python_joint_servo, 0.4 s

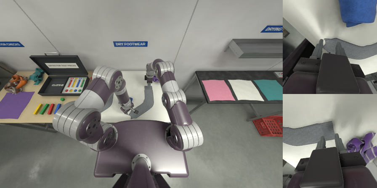R joints -12 80 -15 72 1 45 -77, 567 -75 917, -3 0 -100, 100 -2 -3, 34. L joints -21 8 70 101 68 -1 -2, 285 107 920, 4 0 -100, 71 -70 3, 44. Torso joints 831. Base. Head 0 60. Camera 10 0 1690, 50 0 -87, 0 -100 0
right.servo_j([-0.217, 1.395, -0.255, 1.254, 0.013, 0.777, -1.346])
right.gripper.move(0.034)
left.servo_j([-0.363, 0.133, 1.217, 1.755, 1.186, -0.014, -0.033])
left.gripper.move(0.044)
torso.move(0.831)
base.move(0.000, 0.000, 0.000)
head.move(0.000, 1.048)

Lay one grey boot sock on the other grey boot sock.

right.servo_j([-0.221, 1.501, -0.266, 1.099, 0.017, 0.850, -1.359])
left.servo_j([-0.417, -0.034, 1.548, 1.559, 1.129, 0.041, -0.088])
